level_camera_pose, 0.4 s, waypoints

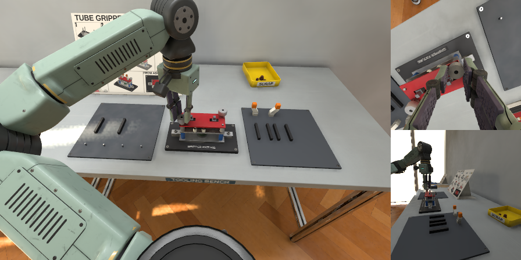R -39 348 383, 0 100 0, -88 0 48, 24. Base. Camera 1321, 0 73 68, 100 0 0
R490587346500600500412500548024 B500500500

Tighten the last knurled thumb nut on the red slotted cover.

R491587346500600500409500542039
